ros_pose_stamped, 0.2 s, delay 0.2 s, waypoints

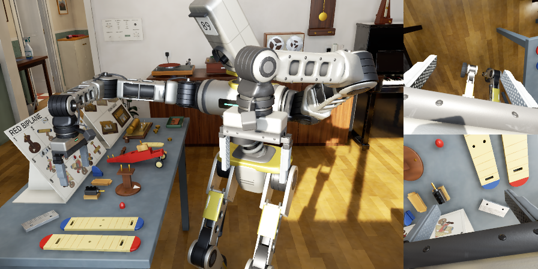R 490 -360 156, 0 0 -100, 95 31 0, 110. L 513 213 304, 0 0 -100, 0 -100 0, 110. Base. Camera 1064 409 612, -81 -46 -37, -48 88 -3
right_pose: {position: {x: 0.4898, y: -0.3603, z: 0.1555}, orientation: {x: -0.587, y: -0.810, z: 0.002, w: 0.001}}
right_gripper: {position: 0.1100}
left_pose: {position: {x: 0.5132, y: 0.2133, z: 0.3040}, orientation: {x: -1.000, y: 0.000, z: 0.001, w: 0.000}}
left_gripper: {position: 0.1100}
base: {forward: 0.0000, left: 0.0000, turn_left: 0.000}

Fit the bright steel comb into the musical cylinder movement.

right_pose: {position: {x: 0.4894, y: -0.3606, z: 0.1553}, orientation: {x: -0.587, y: -0.810, z: 0.000, w: -0.001}}
left_pose: {position: {x: 0.5118, y: 0.2140, z: 0.3050}, orientation: {x: -1.000, y: 0.000, z: 0.000, w: 0.000}}
base: {forward: 0.0672, left: -0.0033, turn_left: -0.088}
